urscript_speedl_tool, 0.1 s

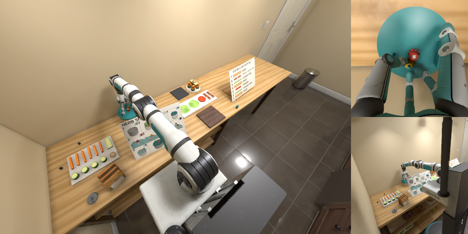R -400 764 715, 0 100 2, -94 0 35, 25, tips 0 -21 146, 96 -31 142, 12 16 145, -11 16 146, -99 -32 140. Base. Camera 1740, 0 79 61, 100 0 0

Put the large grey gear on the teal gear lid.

speedl(in_tool([0.072, 0.007, -0.126, 0.01, 0.00, 0.17]), a=5)
rq_move(207)
set_thumb([0.000, 0.000, 0.000])
set_index([0.010, -0.003, -0.010])
set_middle([0.000, 0.000, 0.000])
set_ring([0.000, 0.000, 0.000])
set_little([-0.008, 0.001, -0.018])
set_base([0.000, 0.000, 0.00])
